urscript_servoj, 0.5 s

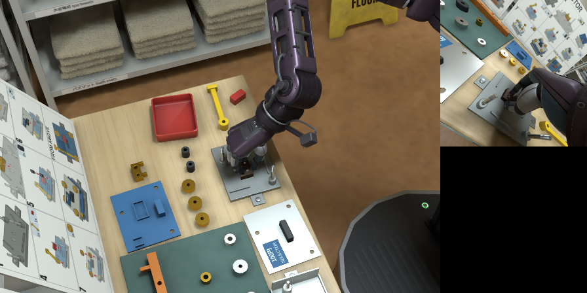R joints 109 39 -120 119 54 -65 94, 506 -105 872, 0 0 -100, 100 -4 0, 6, tips 13 25 105, 13 52 106, 5 36 62, -8 34 56, -18 33 50. Torso joints 569. Base. Camera 766 552 1923, -18 -56 -81, -94 34 -3
servoj([1.8972, 0.6842, -2.0955, 2.0699, 0.9405, -1.1272, 1.6390])
rq_move(234)
set_thumb([0.013, 0.025, 0.105])
set_index([0.013, 0.052, 0.106])
set_middle([0.005, 0.036, 0.062])
set_ring([-0.008, 0.034, 0.056])
set_little([-0.018, 0.033, 0.050])
set_torso([0.569])
set_base([0.000, 0.000, 0.0000])

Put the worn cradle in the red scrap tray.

servoj([1.9257, 0.6898, -2.0803, 2.0727, 0.9817, -1.1373, 1.6135])
rq_move(255)
set_thumb([0.014, 0.040, 0.101])
set_index([0.015, 0.039, 0.101])
set_middle([0.005, 0.036, 0.057])
set_ring([-0.008, 0.034, 0.051])
set_little([-0.017, 0.033, 0.046])
set_base([0.000, 0.000, -0.0003])
